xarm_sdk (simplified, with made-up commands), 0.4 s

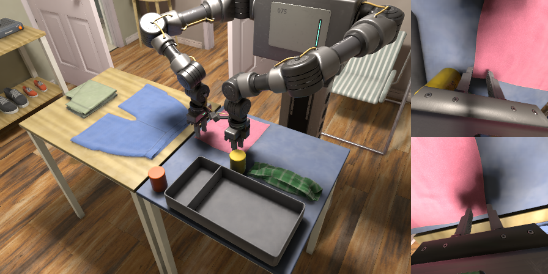R 421 -259 35, 0 0 -100, 100 -4 0, 33. L 429 -75 36, 0 1 -100, -100 4 0, 33. Camera 1206 373 913, -59 -46 -67, -56 82 -7
right.set_servo_cartesian([421.4, -258.5, 35.2, 179.9, 0.3, 88.0])
right.set_gripper_position(252)
left.set_servo_cartesian([429.0, -75.5, 36.0, 179.9, 0.3, -92.1])
left.set_gripper_position(252)

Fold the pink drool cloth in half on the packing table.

right.set_servo_cartesian([421.3, -259.1, 11.4, 179.7, 0.2, 88.0])
left.set_servo_cartesian([429.0, -75.1, 12.3, 180.0, 0.2, -92.0])
